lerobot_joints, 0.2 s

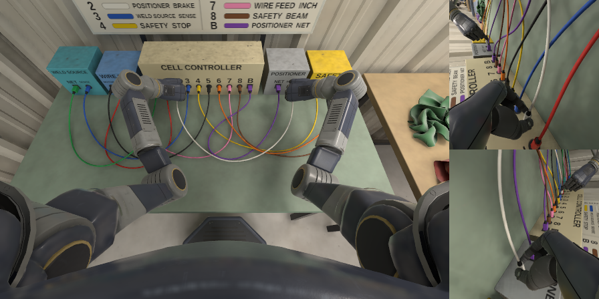R joints 11 34 14 70 36 -81 -132, 629 -271 55, 71 -12 -70, 0 98 -17, 3, tips 15 34 124, 15 59 126, 7 45 63, -10 43 56, -22 42 51. L joints -16 35 39 76 21 -80 -130, 630 188 56, 70 13 -70, -1 99 17, 2, tips 15 -35 125, 16 -60 126, 6 -45 63, -10 -43 56, -22 -42 51. Torso joints 620. Base. Head 0 63. Camera 97 0 620, 45 0 -89, 0 -100 0
{"right_j1.pos": 10.8, "right_j2.pos": 34.3, "right_j3.pos": 14.1, "right_j4.pos": 70.2, "right_j5.pos": 35.7, "right_j6.pos": -81.5, "right_j7.pos": -131.8, "right_grip.pos": 3, "right_thumb_x.pos": 15.5, "right_thumb_y.pos": 34.4, "right_thumb_z.pos": 124.3, "right_index_x.pos": 15.4, "right_index_y.pos": 59.5, "right_index_z.pos": 126.4, "right_middle_x.pos": 6.7, "right_middle_y.pos": 44.9, "right_middle_z.pos": 63.1, "right_ring_x.pos": -9.8, "right_ring_y.pos": 43.1, "right_ring_z.pos": 56.0, "right_little_x.pos": -21.9, "right_little_y.pos": 41.7, "right_little_z.pos": 50.9, "left_j1.pos": -15.9, "left_j2.pos": 34.9, "left_j3.pos": 38.9, "left_j4.pos": 75.8, "left_j5.pos": 21.5, "left_j6.pos": -80.1, "left_j7.pos": -130.3, "left_grip.pos": 2, "left_thumb_x.pos": 15.4, "left_thumb_y.pos": -35.2, "left_thumb_z.pos": 124.6, "left_index_x.pos": 15.6, "left_index_y.pos": -60.0, "left_index_z.pos": 126.4, "left_middle_x.pos": 6.0, "left_middle_y.pos": -44.7, "left_middle_z.pos": 63.2, "left_ring_x.pos": -9.9, "left_ring_y.pos": -43.3, "left_ring_z.pos": 56.2, "left_little_x.pos": -22.2, "left_little_y.pos": -42.0, "left_little_z.pos": 51.2, "t1.pos": 619.6, "forward.pos": 0.0, "left.pos": 0.0, "turn_left.pos": 0.0, "pan.pos": -0.1, "tilt.pos": 63.1}

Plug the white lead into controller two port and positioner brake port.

{"right_j1.pos": 10.9, "right_j2.pos": 34.4, "right_j3.pos": 14.1, "right_j4.pos": 70.0, "right_j5.pos": 35.7, "right_j6.pos": -81.4, "right_j7.pos": -131.9, "right_grip.pos": 0, "right_thumb_x.pos": 15.6, "right_thumb_y.pos": 42.1, "right_thumb_z.pos": 122.1, "right_index_x.pos": 16.6, "right_index_y.pos": 52.0, "right_index_z.pos": 123.9, "right_middle_x.pos": 6.7, "right_middle_y.pos": 45.0, "right_middle_z.pos": 64.2, "right_ring_x.pos": -9.8, "right_ring_y.pos": 42.1, "right_ring_z.pos": 57.0, "right_little_x.pos": -21.8, "right_little_y.pos": 41.7, "right_little_z.pos": 51.9, "left_j1.pos": -15.9, "left_j2.pos": 34.8, "left_j3.pos": 38.9, "left_j4.pos": 75.8, "left_j5.pos": 21.5, "left_j6.pos": -80.1, "left_j7.pos": -130.3, "left_grip.pos": 0, "left_thumb_x.pos": 16.0, "left_thumb_y.pos": -44.1, "left_thumb_z.pos": 122.1, "left_index_x.pos": 16.4, "left_index_y.pos": -51.8, "left_index_z.pos": 124.2, "left_middle_x.pos": 6.0, "left_middle_y.pos": -44.7, "left_middle_z.pos": 64.7, "left_ring_x.pos": -9.9, "left_ring_y.pos": -42.3, "left_ring_z.pos": 56.7, "left_little_x.pos": -21.2, "left_little_y.pos": -41.0, "left_little_z.pos": 52.2, "t1.pos": 619.5, "forward.pos": 0.2, "left.pos": 0.0, "turn_left.pos": 0.0, "pan.pos": -0.1, "tilt.pos": 63.1}
